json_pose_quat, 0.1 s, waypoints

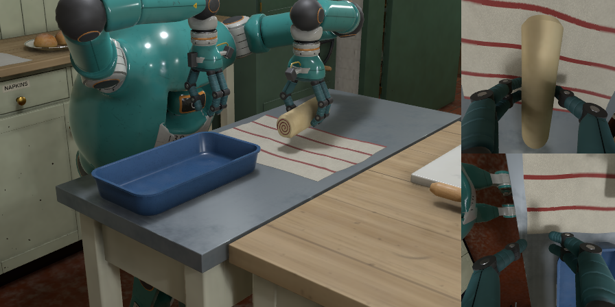R 332 -116 86, 0 0 -100, 100 0 0, 34, tips 0 -26 146, 12 25 147, -12 25 147. L 492 46 58, 0 1 -100, -99 -13 0, 43, tips 0 31 145, 12 -30 147, -12 -30 146. Base. Camera 1376 -1103 521, -65 67 -36, 72 70 -2
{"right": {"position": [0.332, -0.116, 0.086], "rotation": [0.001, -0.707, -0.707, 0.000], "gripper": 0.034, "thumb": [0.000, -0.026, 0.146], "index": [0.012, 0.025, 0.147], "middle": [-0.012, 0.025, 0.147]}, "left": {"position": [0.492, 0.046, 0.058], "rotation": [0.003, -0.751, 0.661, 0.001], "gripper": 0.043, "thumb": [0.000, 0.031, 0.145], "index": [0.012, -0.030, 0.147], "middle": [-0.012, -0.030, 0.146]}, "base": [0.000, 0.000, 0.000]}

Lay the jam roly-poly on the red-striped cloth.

{"right": {"position": [0.332, -0.117, 0.087], "thumb": [0.000, -0.026, 0.145]}, "left": {"position": [0.481, 0.000, 0.034], "rotation": [0.004, -0.709, 0.705, 0.000], "gripper": 0.029, "thumb": [0.000, 0.023, 0.144], "index": [0.012, -0.025, 0.145], "middle": [-0.012, -0.024, 0.145]}}
